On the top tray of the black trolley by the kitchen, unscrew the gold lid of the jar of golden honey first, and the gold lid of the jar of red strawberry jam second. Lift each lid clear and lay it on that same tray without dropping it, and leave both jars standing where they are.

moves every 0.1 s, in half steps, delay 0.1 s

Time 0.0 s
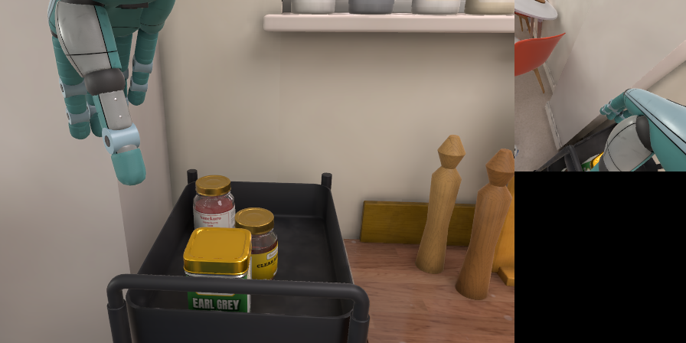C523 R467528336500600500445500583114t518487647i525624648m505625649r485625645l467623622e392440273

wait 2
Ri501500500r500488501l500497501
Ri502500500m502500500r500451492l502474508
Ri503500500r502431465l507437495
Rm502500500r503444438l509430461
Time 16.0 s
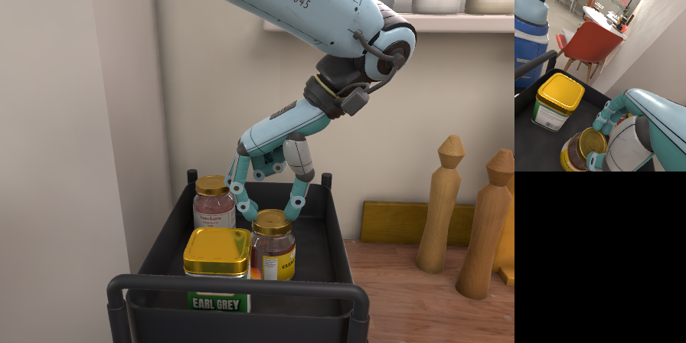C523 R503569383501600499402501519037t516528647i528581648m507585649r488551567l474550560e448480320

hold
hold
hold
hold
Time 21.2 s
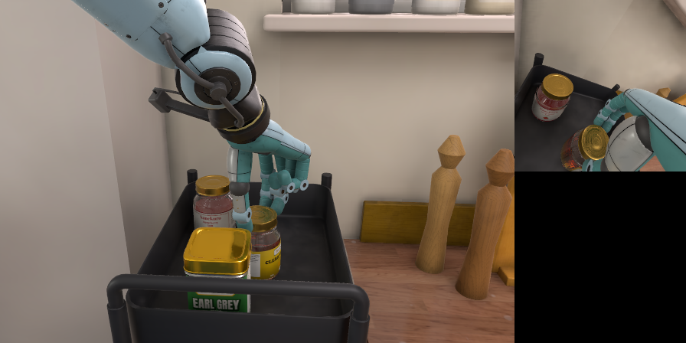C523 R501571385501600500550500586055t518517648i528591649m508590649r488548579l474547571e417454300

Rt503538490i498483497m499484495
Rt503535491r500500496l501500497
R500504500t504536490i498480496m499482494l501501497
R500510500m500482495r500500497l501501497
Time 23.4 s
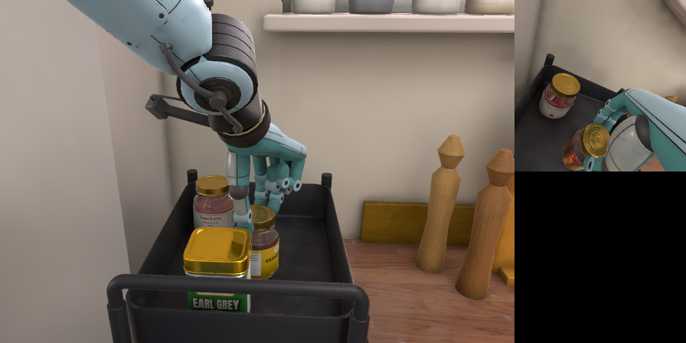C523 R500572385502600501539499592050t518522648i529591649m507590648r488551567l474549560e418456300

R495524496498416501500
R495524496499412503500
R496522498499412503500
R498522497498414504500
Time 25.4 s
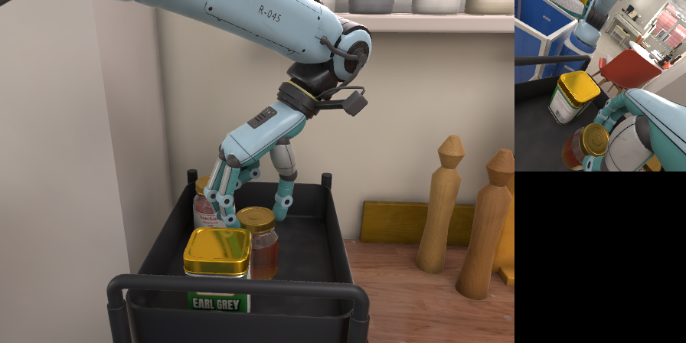C523 R499572384500600501406500467050t519521648i529590649m507589648r488551567l474549560e447488329

hold
R500500500500500500500
hold
R497502499t501528494i498486498m500488497
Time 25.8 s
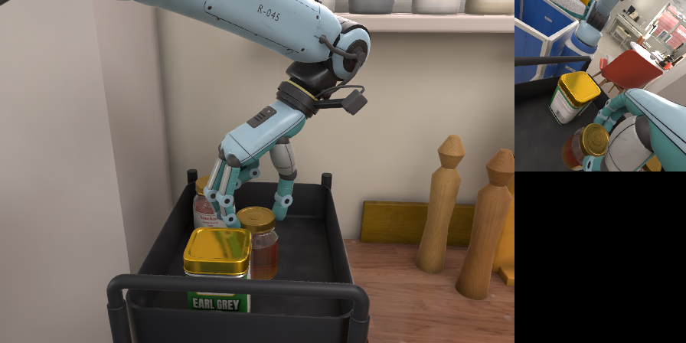C523 R499572384500600501406500466050t519521648i529590649m507589648r488551567l474549560e447488329

R496504501t501510499i499495500m500495499
R493504500500498500500t501500500i499500500m500499500
Rt501499500i500501500m500500499
Rm500500499
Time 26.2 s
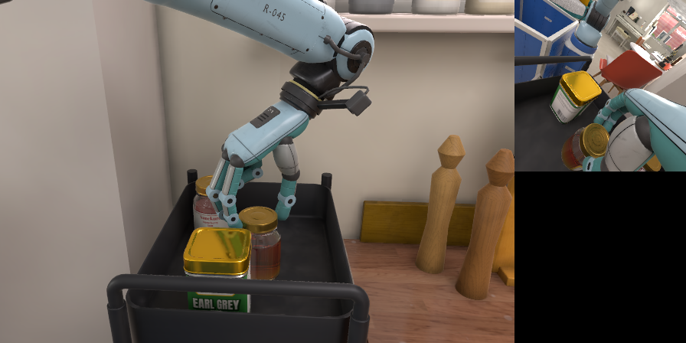C523 R500572385499600501406500466054t519520648i528592649m507590648r488551567l474549560e446487329

Rt500499500m500501500
Rt500498500i500502500m500503501
Rt500493500i500506500m500507501r500498503l501498502
Rt499495500i500506500m501507501r500496504l500499504
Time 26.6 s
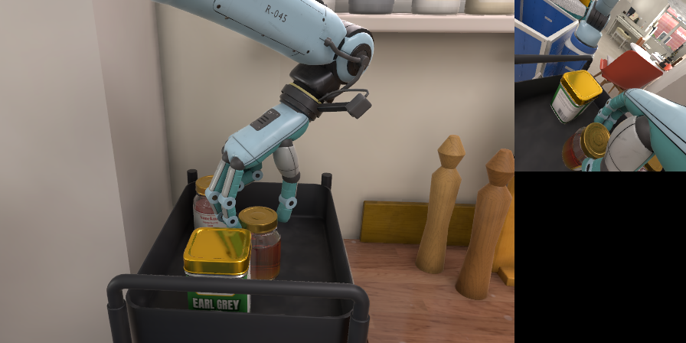C523 R500573385499600501406500465061t519516648i529595649m507594649r488550567l474549561e444485329

Rt499498500i500503500m501503500r500498507l501498507
R490494500499502498500i500499500
R493482500499504498500m500499500r500500503l500500502
R493472500500510500500r500500502l500500502
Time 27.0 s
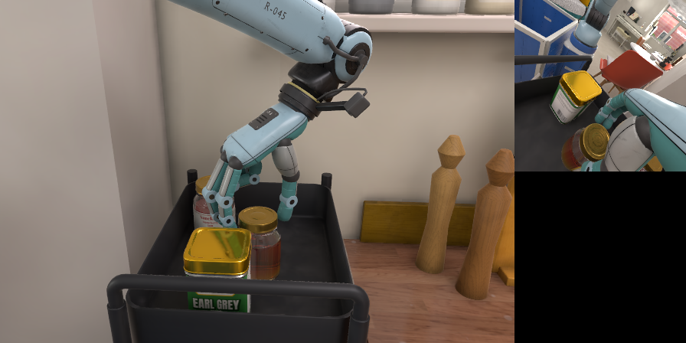C523 R500572384500600501406500466066t518514648i529598649m507597649r488548574l474547567e443484328

R496466501500522500500r500500502
R496470501500540500500r500500502l501500502
R497480499500566500500r500500503l501500502
R497490499500590500500
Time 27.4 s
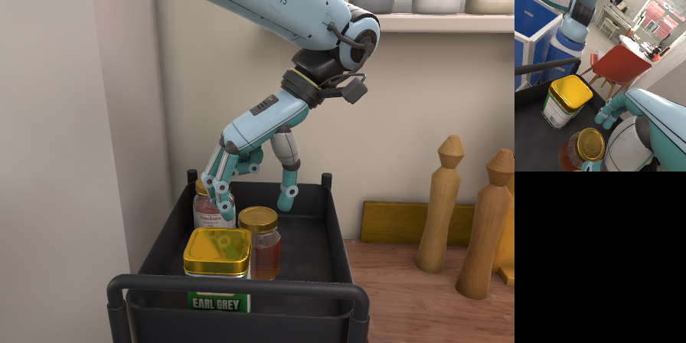C523 R499567385500600500401500488065t518514648i529597649m507597649r488548577l475547570e442480324

R497498499500606500500
R497498499502612499500
R496498501502612499500
R493496500503612498500
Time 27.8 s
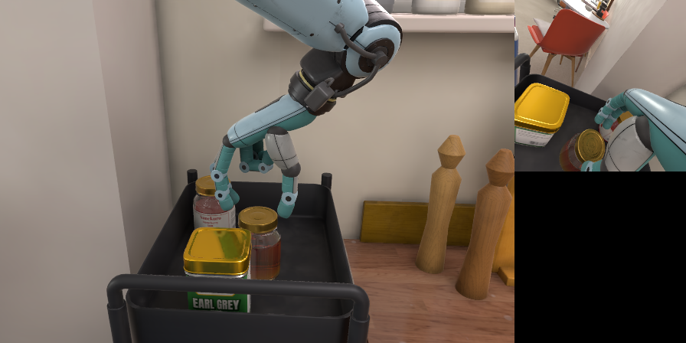C523 R500567384500600499411500545065t518514648i529597649m507597649r488548578l475547570e440474315

R493496500503612498500
R494496499503612498500
R496498501502612499500
R497500499502612499500
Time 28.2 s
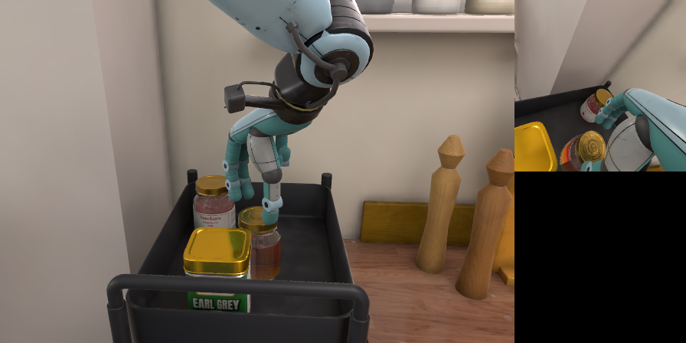C523 R499567384500600500460500592065t518514648i529597649m507597649r488548578l475547571e429463303

R498500501501612497500
R503502501501608497500
R504502502501592497500
R508504502501572497500
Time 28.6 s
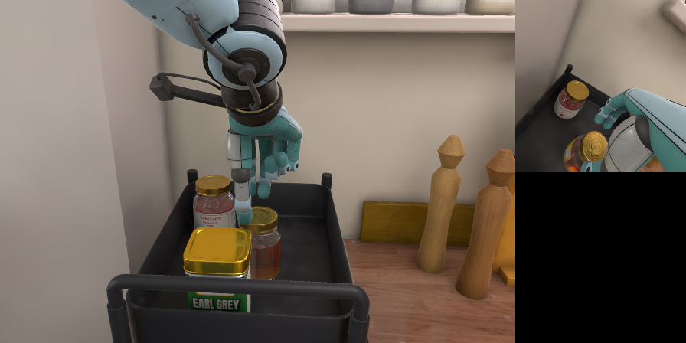C523 R498566384500600499526501596065t518514648i529597649m507597649r488548578l475547571e416455297

R514506503502542499500
R518512505500520500500
R504504502
hold
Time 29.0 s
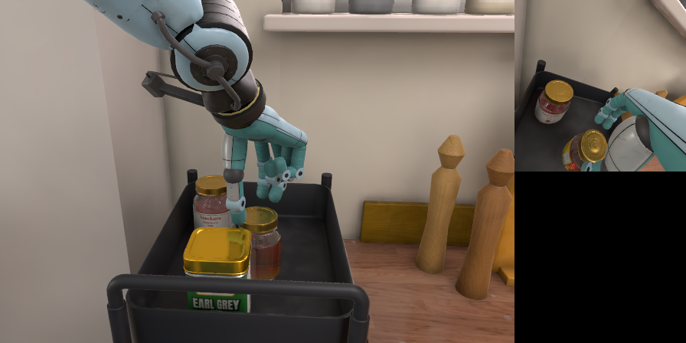C523 R499567384500600500550500587065t518514648i529597649m507597649r488548578l475547571e414454298

R497498499
R497500499t500502500i500499500m500499500
R502510499t500504500i499498500m500498500
R503518498t499501500i500499500m500499500
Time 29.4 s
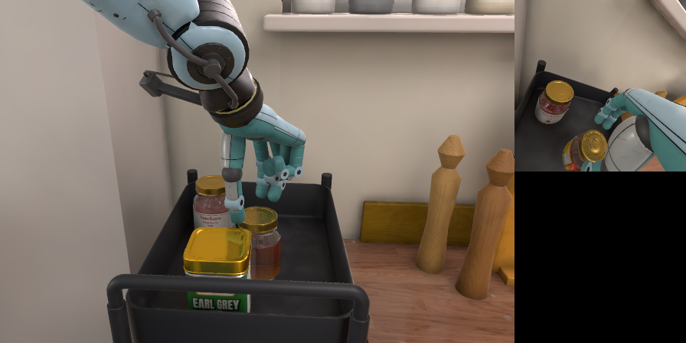C523 R499567384501600500550500587062t518516648i528596649m507596649r488548578l475547571e414454298

R503522498
R503520498t500499500
hold
R501506497
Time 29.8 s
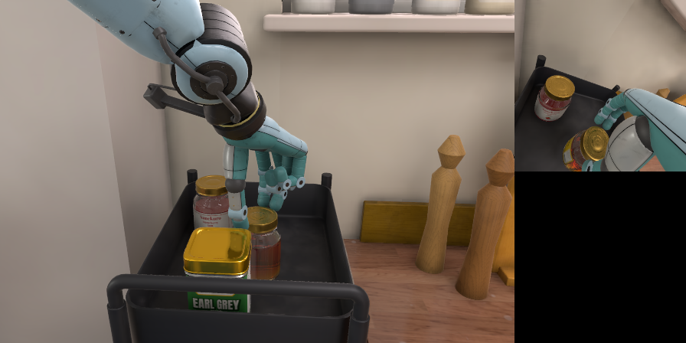C523 R500570384500600500550500587062t518516648i529596649m507596649r488548578l475547571e415455299

hold
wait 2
Rt500502500i500498500m500498500
Rt500505500i500495500m500495500
hold
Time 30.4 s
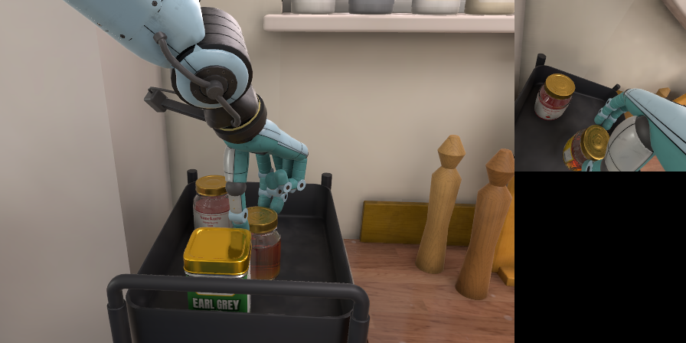C523 R500571384501600500550500587061t518516648i529595649m507595649r488548578l475547571e416455299

Rt500504500i500495500m500495500
Rt500505500i499497500m500498500
Rt501519497i499491499m500492498r500500497l500500498
Rt502532492i498485497m500486496l500500497
Rt503536490i498483496m500483495r500500496l501500497
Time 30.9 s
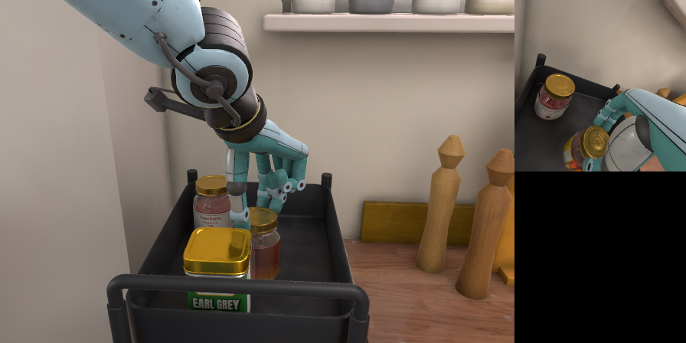C523 R500571384501600500550500587053t518520648i528591649m507591649r488548578l475547570e416455299

Rt503537490i498480496m500481495r500500497l501501497
Rt503536490m500481494r500500497l501501497
Rr500500497l500501497
Rr500501497l500500497
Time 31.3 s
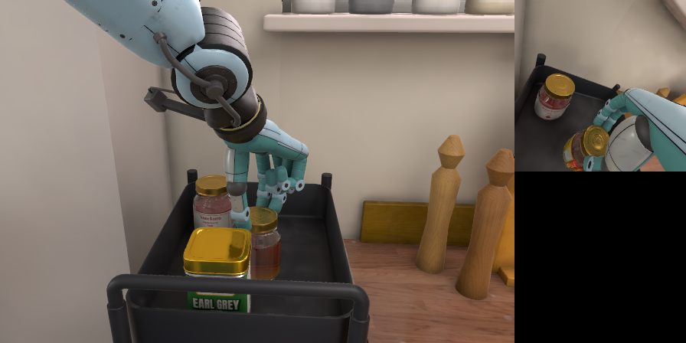C523 R500571384501600500550500587050t518522648i529590649m507591649r488548573l475548566e416455299

Rr500501497l500500497
Rr500501497l500501497
hold
R500510500r499501498l500501499
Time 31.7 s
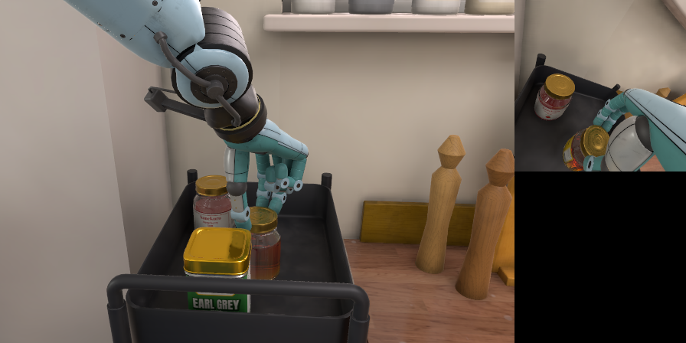C523 R500571384501600500550500587050t518522648i529590649m507591649r489549569l475548562e416455299

R500520500
R497530499
R496534498500498500500r500502499
R496530498498494501500
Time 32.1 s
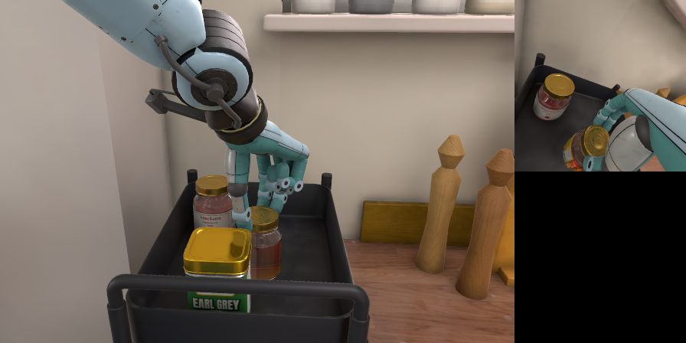C523 R500571384501600500550499587050t518522648i529590649m507590649r488550567l474549561e416456299

R496524498498486501500
R495522496498476501500
R495522496498462501500
R495522496497444502500
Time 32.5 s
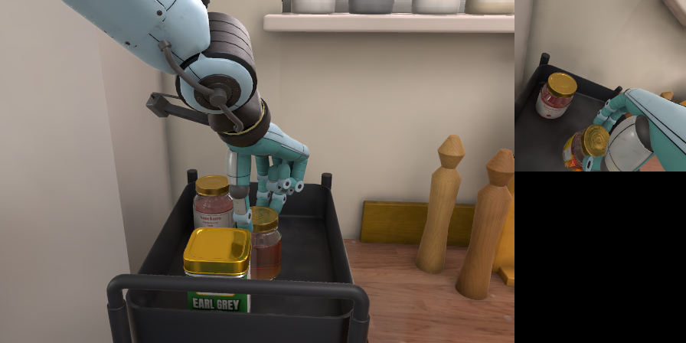C523 R500572384502600501541499591050t520521648i529589649m507590648r488551567l474549561e418458299

R496522498497428502500
R496522498498418501500
R496522498499414503500
R498522497499412503500
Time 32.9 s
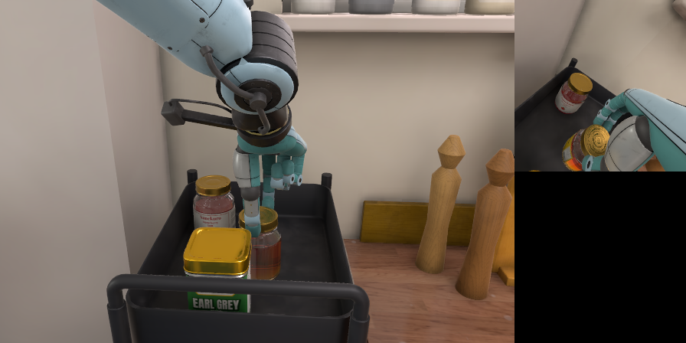C523 R500572384502600500506500600050t520521648i529589649m507589648r488551567l474549561e423462300

R498522497498412504500
R498522497497412502500
R498522497497414502500
R498522497497414502500
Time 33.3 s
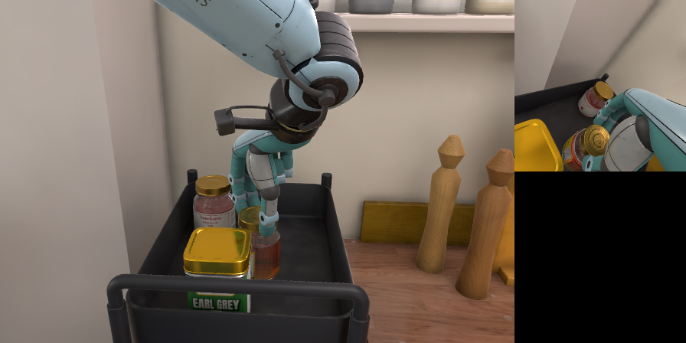C523 R500572384502600501454500589050t520521648i529589649m507589648r488551567l474549561e434469305

R498522497497412502500
R498522497497412502500
R499522498498412501500
R499522498498414501500
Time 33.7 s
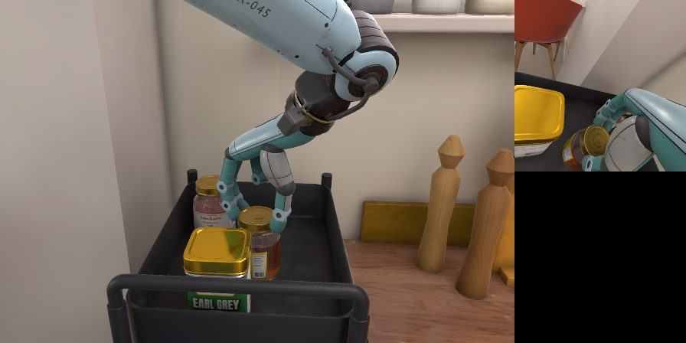C523 R500572384501600502412500548050t520521648i529589649m507589648r488551567l474549561e445480315

R499520498497414499500
R497520499496412501500
R497520499496414501500
R498522501496428501500
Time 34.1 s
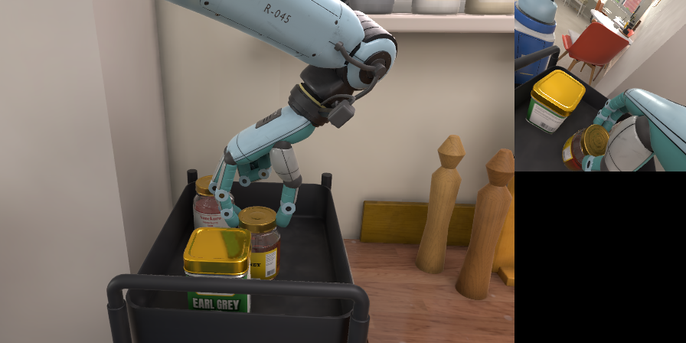C523 R500572384500600502400500503050t520521648i529589649m507589648r488551567l474549561e447486322

R498520501497446499500
R498520501497468499500
R499520498497484499500
hold
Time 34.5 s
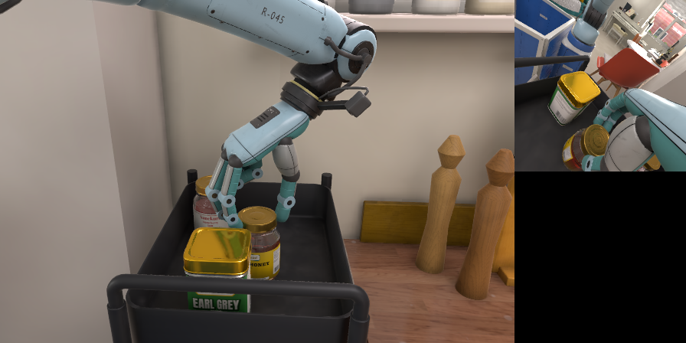C523 R500572384499600501405500468050t521521648i529589649m507589648r488551567l474549561e447490329

hold
R500500500500500500500
R499500498500498500500
R499488498
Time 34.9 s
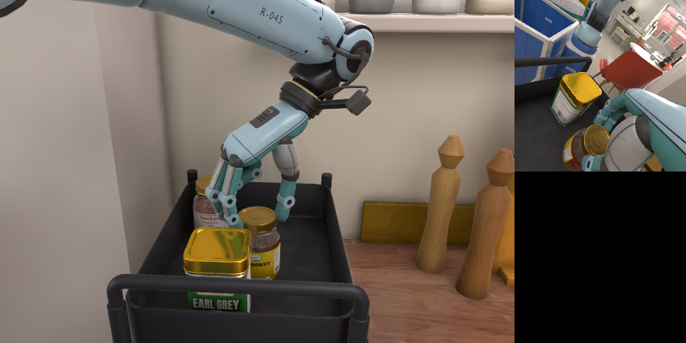C523 R500572384499600501406500466050t521521648i529589649m507589648r488551567l474549561e447490329

R497478499
R493476500
hold
hold
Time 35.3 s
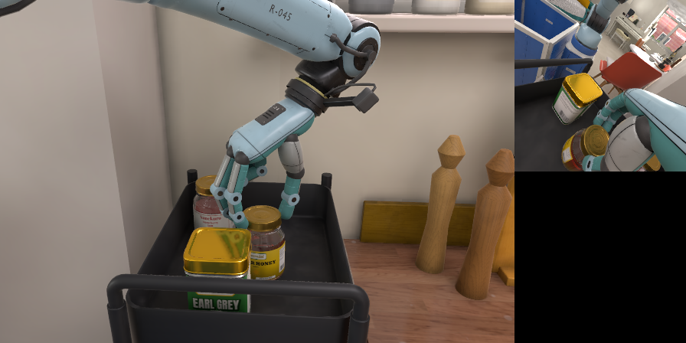C523 R502571384498600501406499465050t520521648i529589649m507590648r488551567l474549561e446488328

R477482499
hold
hold
hold
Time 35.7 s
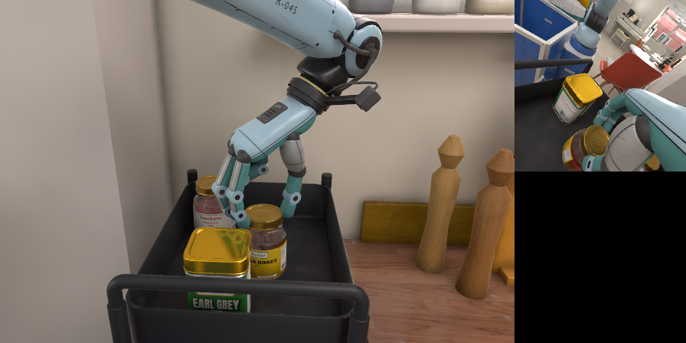C523 R502570384499600501406499465050t520521648i529589649m507590648r488551567l474549561e441483327

R489482502
R495478503
Rt503537489
R498488501
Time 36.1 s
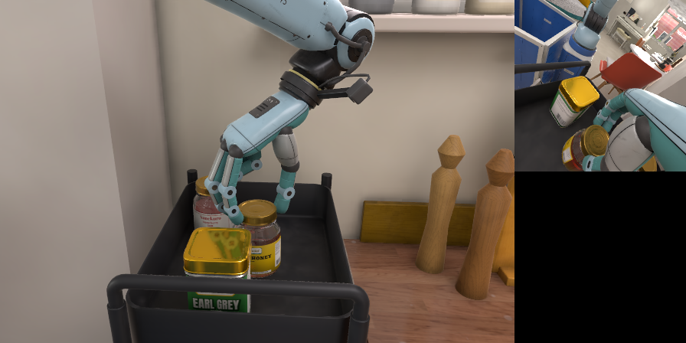C523 R500568384500600501406500465050t520521648i529589649m507590648r488551567l474549561e439481326

hold
hold
hold
hold
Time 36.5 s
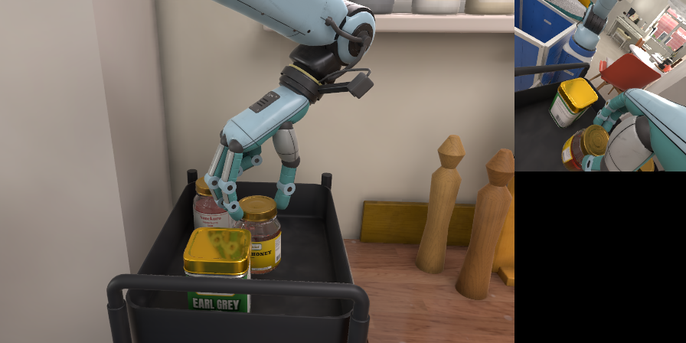C523 R500567384499600501406500465050t520522648i529590649m507590648r488551567l474549561e440481326

hold
R497498502
hold
R497498502
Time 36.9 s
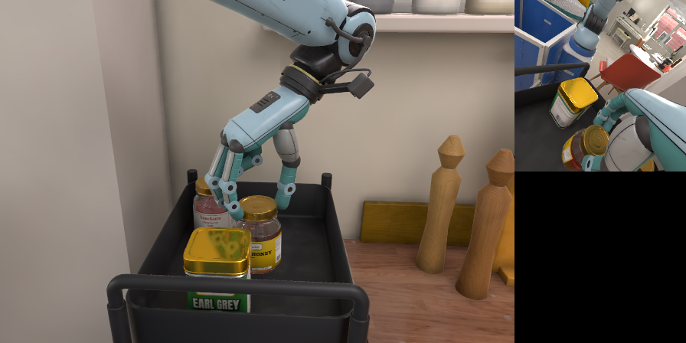C523 R500567384499600501406500465050t520522648i529590649m507590648r488551567l474549561e440482326

R497498502
hold
hold
hold
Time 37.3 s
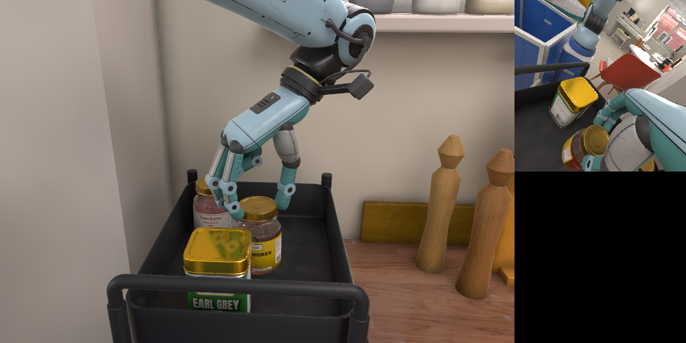C523 R500567384499600501406500465050t520522648i529590649m507590648r488551567l474549561e441482327

R496500501
R496506501
R496512501
R496512501
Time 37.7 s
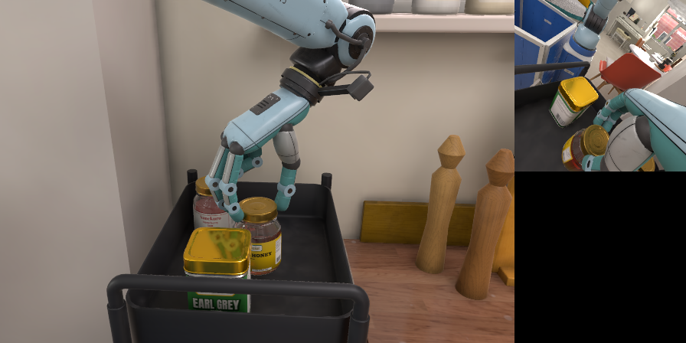C523 R500568384499600501406500465050t520522648i529590649m507590648r488551567l474549561e441482327

R496512501
R496510501
R496506501
hold
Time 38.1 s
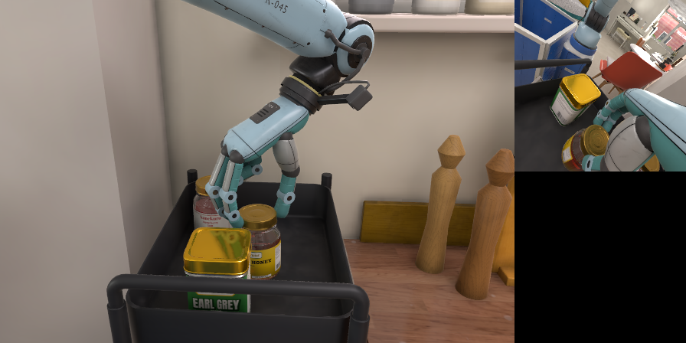C523 R500571384499600501406500465050t520522648i529590649m507590648r488551567l474549561e441484327

hold
hold
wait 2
R496494501
hold
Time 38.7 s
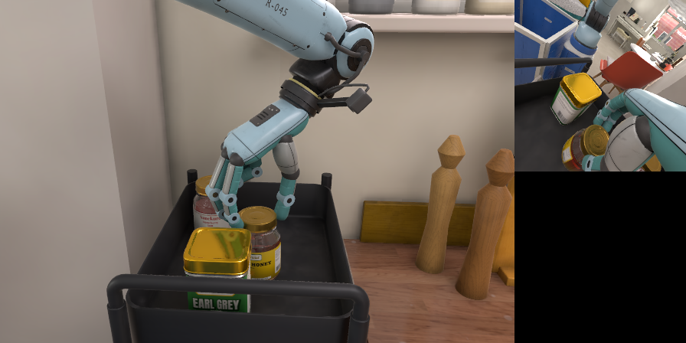C523 R500571384499600501406500465050t520522648i529590649m507590648r488551567l474549561e442484327

hold
hold
R496498501
R496502501t503537490
hold
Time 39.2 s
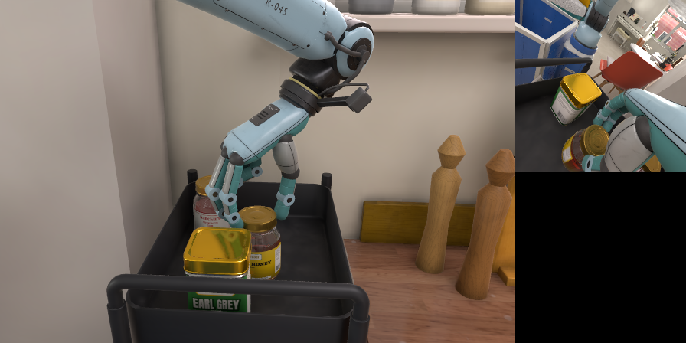C523 R500571384499600501406500465050t521522648i529590649m507590648r488551567l474549561e442484327

hold
hold
R496502501t501523495i498488498m500489497
Rt500504500i500498500m500498500
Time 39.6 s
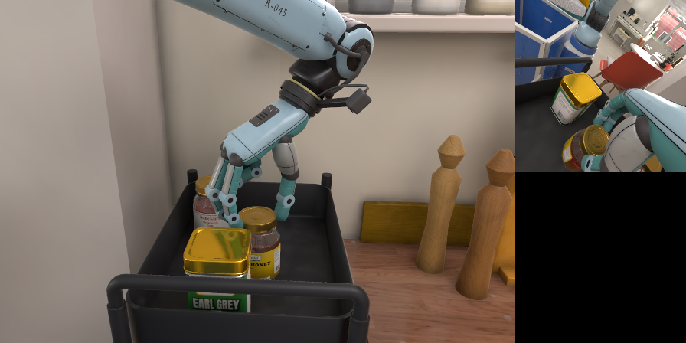C523 R500571384499600501406500465050t521521648i529590649m507590648r488551567l474549561e442484327

Rt500499500i500501500m500501500
hold
Rt500501500i500501500m500501500
Rt500501500i500501500m500501500
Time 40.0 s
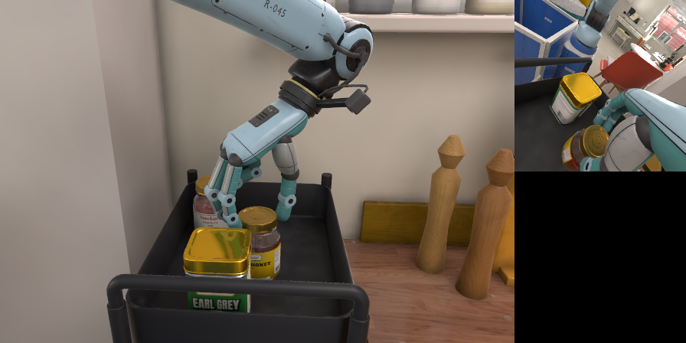C523 R500572384499600501406500465055t522518648i529591649m507591648r488551567l474549561e442484327

Rt500498500i500505500m500505500
Rt498493499i499507500m500508500r500500503l500498504
Rt497494499i499505500r500499505
Rt497498500i499501500m500502501r500496506l501497505
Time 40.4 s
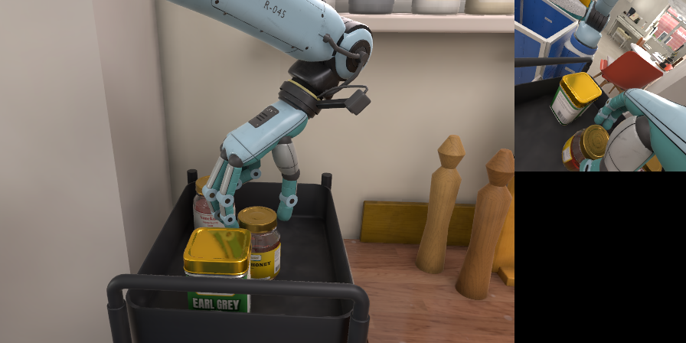C523 R500572384499600501406500465066t521514648i529597649m507597648r488551569l474548563e442485327

R497494499500502500500t498502500m500499501r500498506l501499505
R497482499500506500500r500501504l501500504
R497472499500514500500r500501504l500501503
R496470501500526500500l500500502
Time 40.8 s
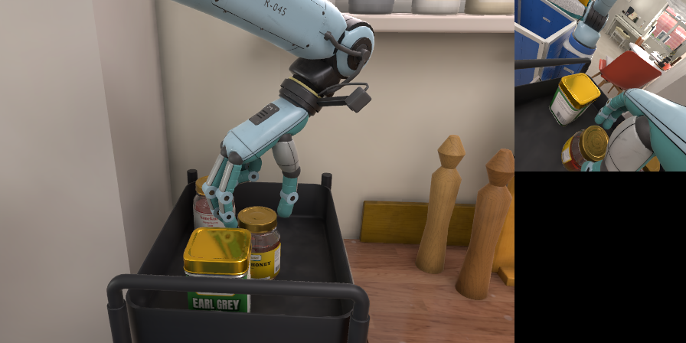C523 R500570384499600501406500467065t518514648i528597649m507597649r488549576l475546569e443484327

R496476501500546500500
R496486501500574500500r500499501
R497494499500596500500
R497498499502610499500
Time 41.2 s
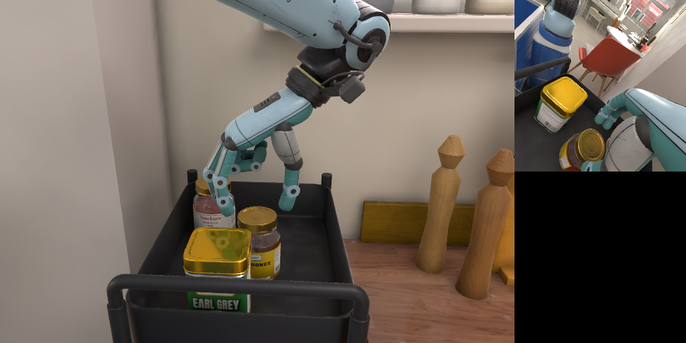C523 R500567384500600500400500500065t518514648i528597649m507597649r488549578l474546570e442481323

R497496502502612499500
R496496501502614499500
R494496499502612499500
R494496499502612499500
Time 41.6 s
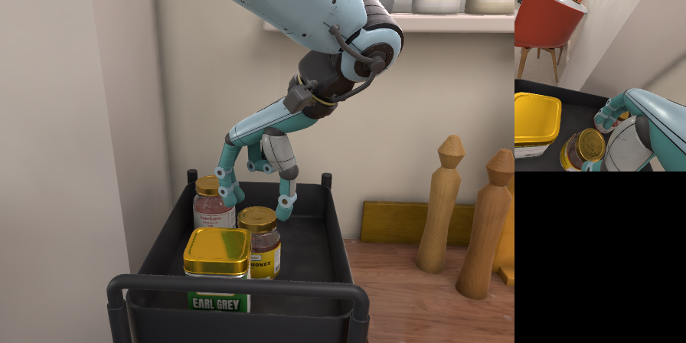C523 R500567384500600500423500564065t518514648i528597649m507597649r488548578l474546570e437471311

R496496501502612499500
R496498501501614497500
R496498501501614497500
R498500501502614496500
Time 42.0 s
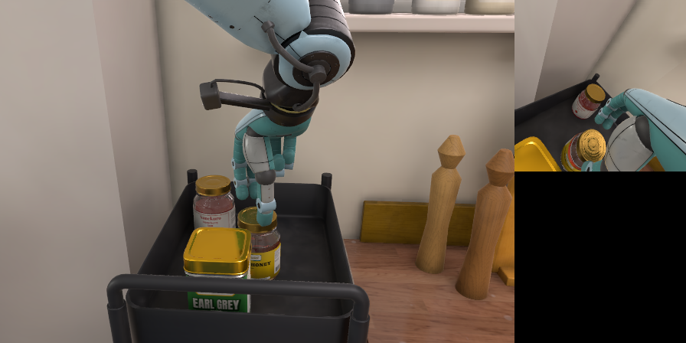C523 R499566384499600499482501598065t518514648i528597649m507597649r488548578l474546570e425461300

R500500500502606496500
R504502502501586497500
R509504503501562497500
R515508504499534498500
